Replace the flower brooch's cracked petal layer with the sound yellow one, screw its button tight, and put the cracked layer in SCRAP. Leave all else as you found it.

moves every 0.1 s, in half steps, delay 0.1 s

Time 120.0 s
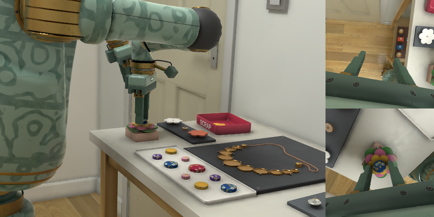C513 R488587576500600499485499401038e518519511 L476573633527595517532507406064e399506657

R498498499502392501500
R500498500500392500500
R501500498500392500500
R500498500500392500500
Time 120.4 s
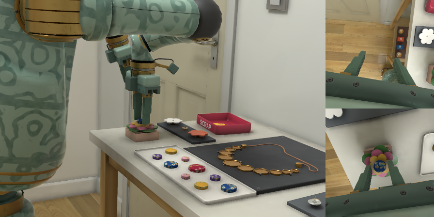C513 R488587576500600499558499419038e518514513 L476573633527595517532507406064e399506657

R498498499500392500500
R498498499500390500500
R500500500500392500500
R500500500499392502500
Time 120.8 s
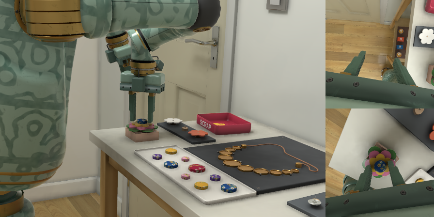C513 R488587576501600500599499484038e517509514 L476573633527595517532507406064e399506657

R500498500499392502500
R500498500500390500500
R500498500500392500500
R499498497500392500500
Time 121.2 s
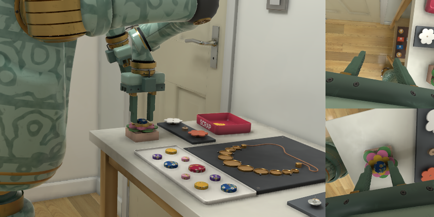C513 R488587576500600500582500557038e517505515 L476573633527595517532507406064e399506657

R501500498500392500500
R500500500500392500500
R500500500499392502500
R498498499499392502500
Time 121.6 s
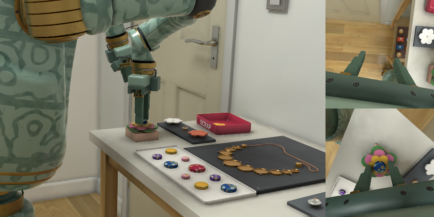C513 R488587576500600500518500598038e515502516 L476573633527595517532507406064e399506657

R498498499500392500500
R498500499500392500500
R500500500500392500500
R500500500500392500500
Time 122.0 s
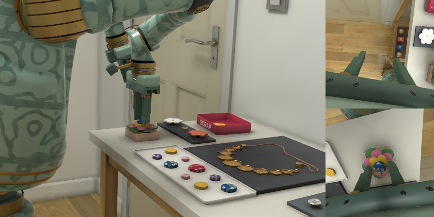C513 R488587576500600500436500577038e514499517 L476573633527595517532507406064e399506657

R501500498500392500500
R499500497500392500500
R499500497500398500500
R500500500500434500500
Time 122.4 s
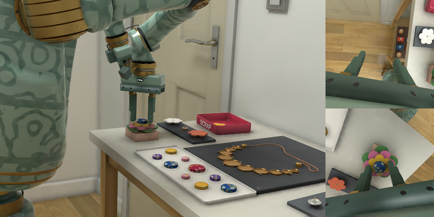C513 R488587575500600500402500520038e514497517 L476573633527595517532507406064e399506657

R500498500500474500500
hold
hold
R500500500500512500485
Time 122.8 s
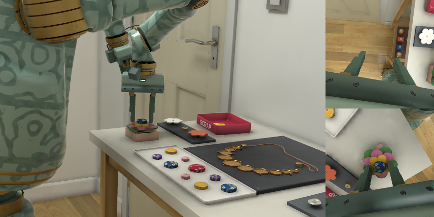C513 R488587576500600500400500500038e514497517 L476573633527595517532507406064e399506657

R500500500500524500500
R498500499500538500500
R498500499500552500493
R498500499500576500500
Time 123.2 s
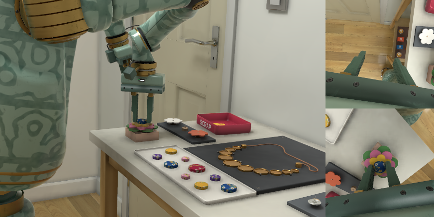C513 R488587576500600500402500520027e514497517 L476573633527595517532507406064e399506657

R498500499500596500500
R498500499500606500504
R498500499500608500500
R498500499500608500500e509520492
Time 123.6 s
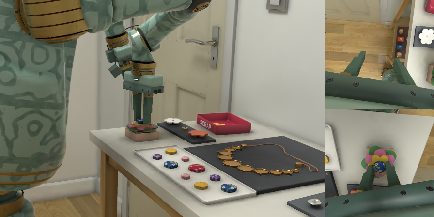C513 R488587576501600500437501578027e514498517 L476573633527595517532507406064e399506657

R498500499500608500500
R498500499502610501500
R498500499502608501500
R498500499500608500500
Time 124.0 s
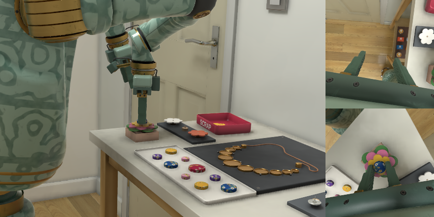C513 R488587576501600500509500600027e515502516 L476573633527595517532507406064e399506657

R498500499500608500500
R498500499502608501500
R498500499502608501500
R498500499500608500500
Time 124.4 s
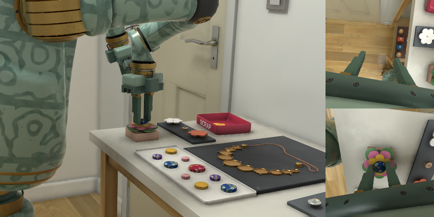C513 R488587576501600500577500564027e516504515 L476573633527595517532507406064e399506657

R498500499500608500500
R498500499500608500500
R498500499502608501500
R498500499502608501500
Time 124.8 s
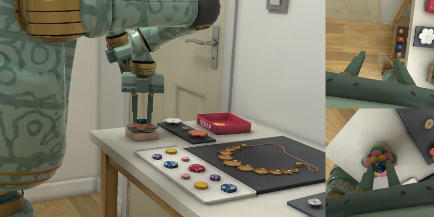C513 R488587576501600500600499492027e517508514 L476573633527595517532507406064e399506657

R498500499499608502500
R498500499499608502500
R498500499500608500500
R496500499500608500500
